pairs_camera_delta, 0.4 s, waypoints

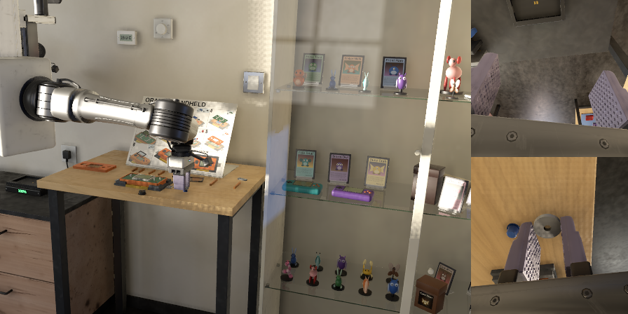R -179 92 1594, -3 97 25, -30 23 -93, 25. L -842 -278 2051, -3 97 25, 81 17 -56, 94. Base. Camera 527, 3 -97 -25

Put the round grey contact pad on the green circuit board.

R: position x=-126 y=-44 z=+69 rotation rx=+0.1 ry=-8.7 rz=-2.2 grip=-3 | L: position x=+0 y=+0 z=+0 | base forward=+0 left=+0 turn_left=+0.0
